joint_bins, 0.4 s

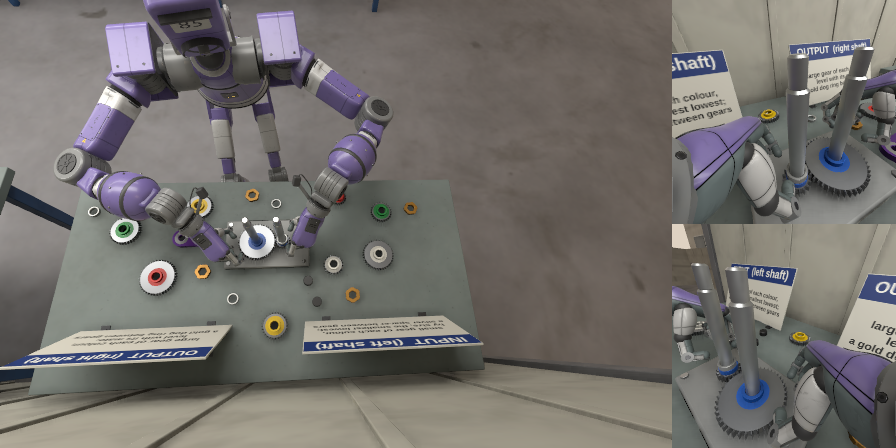R joints 106 41 -69 105 -113 57 -122, 577 -17 59, -12 47 -87, 97 25 0, 29, tips 16 17 107, 16 77 108, 6 43 74, -10 40 66. L joints 102 54 -62 102 83 -56 36, 582 122 64, -13 -47 -87, -96 28 0, 24, tips 17 -19 107, 17 -73 108, 6 -45 64, -10 -42 57. Torso joints 277. Base. Camera 874 152 944, -33 12 -93, 19 98 6

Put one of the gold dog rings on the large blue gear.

128 128 128 128 128 128 128 75 128 128 128 128 128 128 128 128 128 128 128 128 128 133 133 118 141 125 111 73 127 128 127 128 128 128 128 128 134 128 129 133 128 128 128 128
